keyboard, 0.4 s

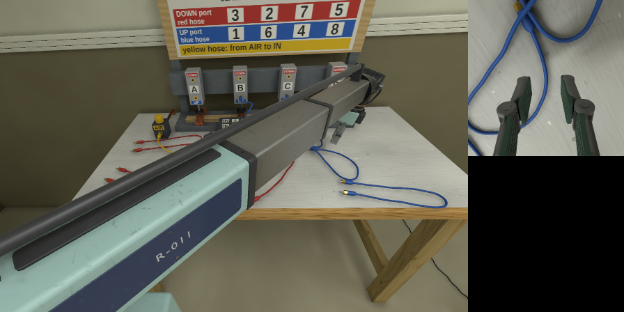R 369 491 708, -17 98 10, 50 0 87, 32. Base. Camera 563, -3 62 78, 100 5 0

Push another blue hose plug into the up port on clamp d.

> d1 f5 s2 q3
